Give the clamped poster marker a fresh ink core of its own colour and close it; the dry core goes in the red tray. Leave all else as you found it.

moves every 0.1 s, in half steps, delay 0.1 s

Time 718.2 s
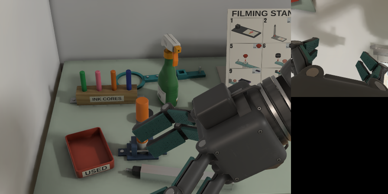C539 R501580311418557495497487401112e655499343

hold
R501502508496504498500
R502506520492508495500
R503510536487514491500
R504514548483522487500
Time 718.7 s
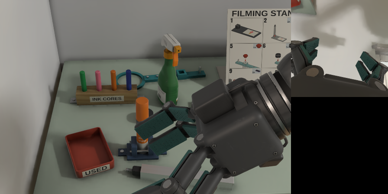C539 R501581314420559496492483402112e655499342

R504516554479526486500
R505516558479526486500
R505516558481526488500
R505516556481528488500
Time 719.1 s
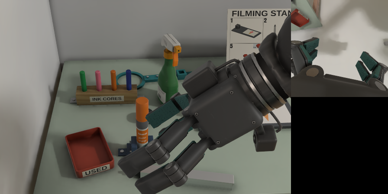C539 R502585327427568501470469410112e655501344

R505516556483528487500
R505516556483528489500
R505516556483530489500
R505516556485530489500
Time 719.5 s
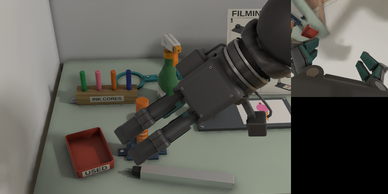C539 R503588338432574506451461422112e654502346

R505516556485530489500
R505516558485530491500
R505516556485532491500
R504514554487532491500
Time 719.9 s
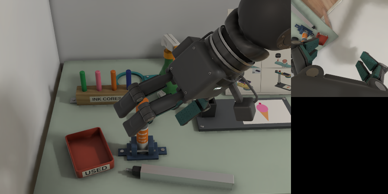C539 R505592352441580512430457442112e651502346

R505514556489532491500
R507516556489532491500
R507516556489532493500
R505516556490534495500
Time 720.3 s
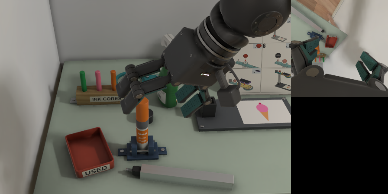C539 R506595362449584517418458462112e647501345

R505516556490534495500
R505516556491534493500
R507516558494534495500
R505514556494534495500
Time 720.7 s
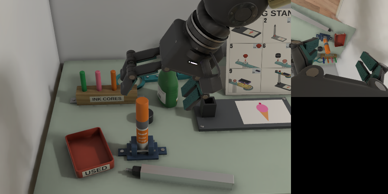C539 R507599374458588522409460487112e641500345

R505514556494534496500
R505516556496534496500
R506514546498530496500
R505508534498522498500
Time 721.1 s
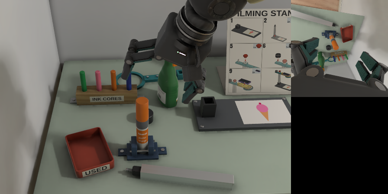C539 R508602387467590527408462512112e634500343

R502504522500514500500
R501504512500508500500
hold
R500500500
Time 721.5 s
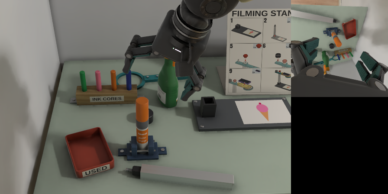C539 R508603391470591530410463521112e630499342

hold
hold
hold
hold
R498502500500500498491
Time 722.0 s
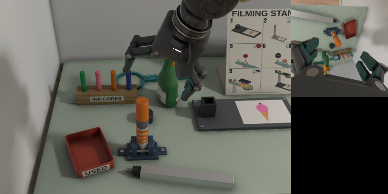C539 R508603391470590530410463521112e630499342

R495512506493500493500
R487526515487500487479
R482540526480500482500
R478552530476500476476
